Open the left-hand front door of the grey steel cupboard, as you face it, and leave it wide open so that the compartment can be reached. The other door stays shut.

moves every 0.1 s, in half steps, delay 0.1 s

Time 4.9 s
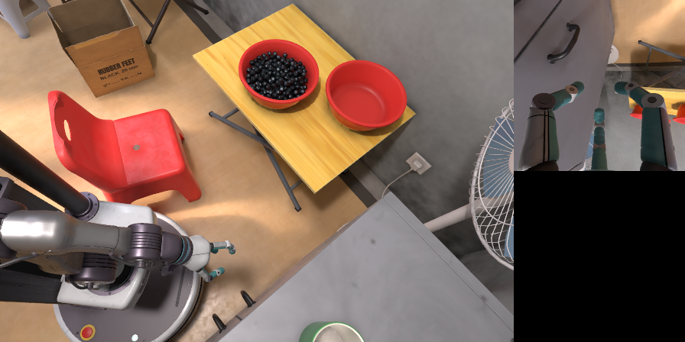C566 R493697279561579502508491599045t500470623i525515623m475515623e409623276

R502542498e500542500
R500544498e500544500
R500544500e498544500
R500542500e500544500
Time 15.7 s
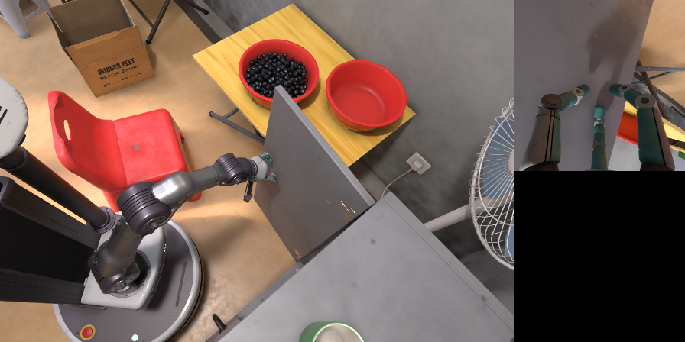C566 R526728353552577537436507576030t500479623i519511623m481511623e452667300

hold
hold
hold
R501498496
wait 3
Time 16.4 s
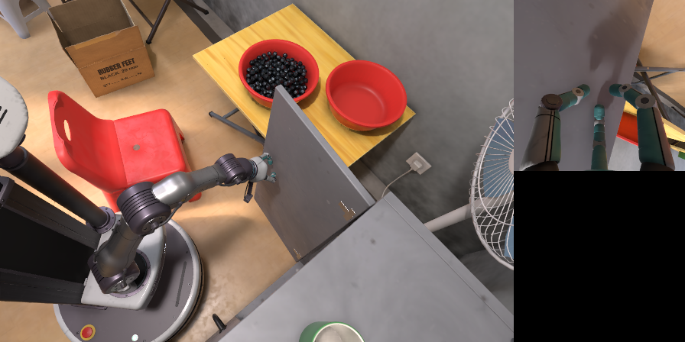C566 R526728353552577537436507576030t500479623i519511623m481511623e452667300

R475492493500498500500t500490500i508505500m492505500
R450484486500496500500t500478500i518511500m482511500
R425478479500492500500t500476500i520512500m480512500
R412480473500492500500
R403482468500492500500
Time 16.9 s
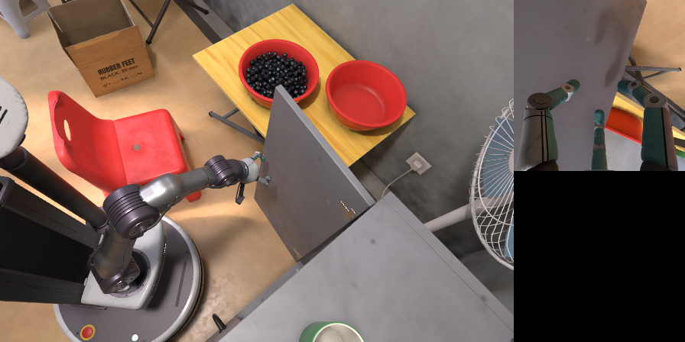C566 R515725350551576539433507574069t500457624i535520624m465520623e441660293

R407488467500492502500
R422494472498492502500
R443498477498494502500
R468500486
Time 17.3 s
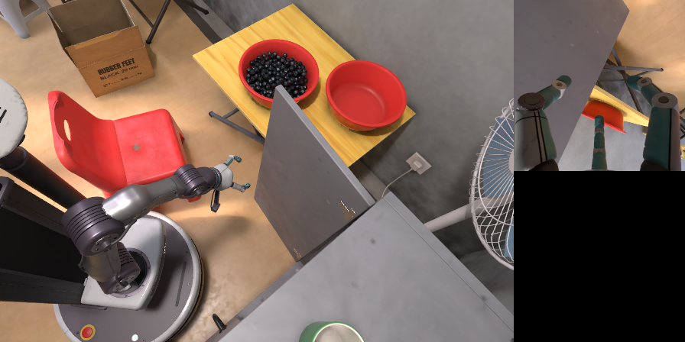C566 R499723344550576542430507571079t500453623i540523623m460523623e431657286

hold
hold
hold
hold
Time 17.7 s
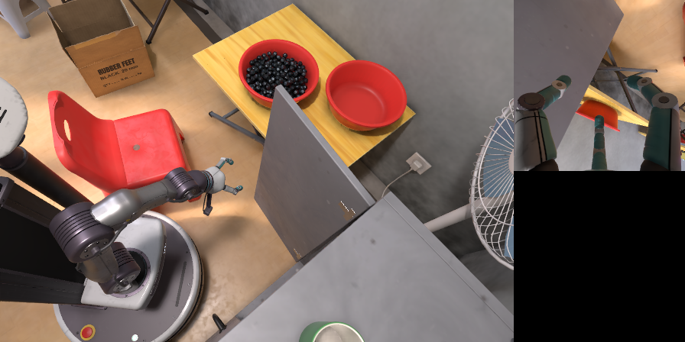C566 R495723343548577542429507570079t500453623i540523623m460523623e428656284

hold
hold
hold
hold
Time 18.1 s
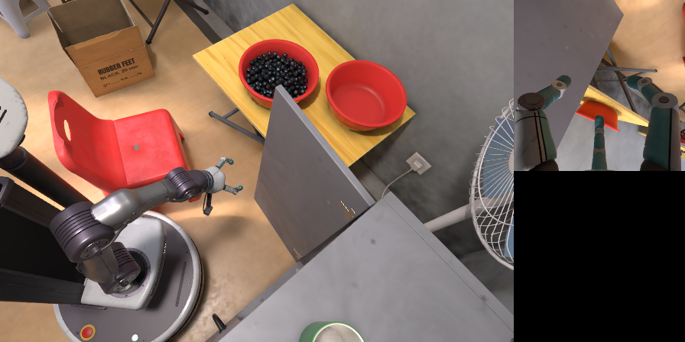C566 R495723343548577542429507570079t500453623i540523623m460523623e428656284

hold
hold
hold
hold
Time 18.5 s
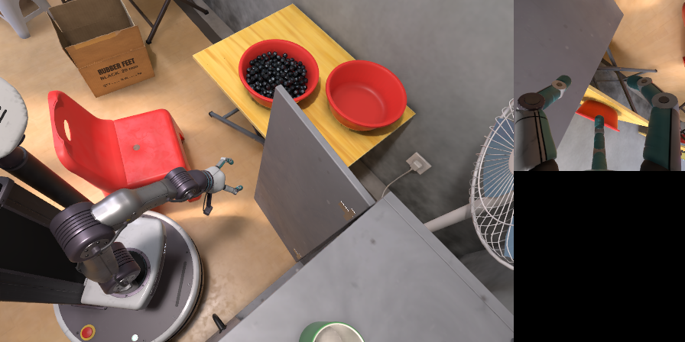C566 R495723343548577542429507570079t500453623i540523623m460523623e428656284

done
